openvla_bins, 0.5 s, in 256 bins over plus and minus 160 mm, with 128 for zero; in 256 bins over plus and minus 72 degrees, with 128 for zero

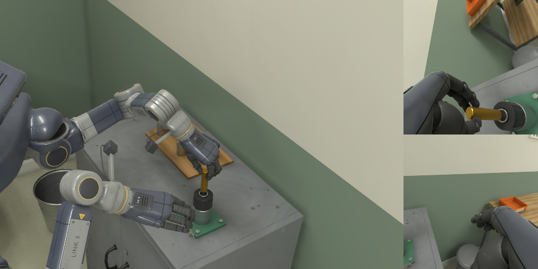R -83 178 1132, 19 43 88, 98 0 -21, 96, tips 15 -12 123, 21 106 124, 4 106 125, -13 107 122, -28 104 102. L 10 106 1392, 12 62 78, -84 -35 41, 12, tips 15 -33 124, 24 -60 125, 6 -59 125, -10 -43 56, -22 -42 51. Base. Camera 1079, 6 -82 -58

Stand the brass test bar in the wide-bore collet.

128 128 128 128 128 128 255 128 128 128 128 128 128 128 128 128 128 128 128 128 128 128 127 138 135 128 128 128 0 128 128 128 128 128 128 128 128 128 128 128 128 128 128 128 128 128 128
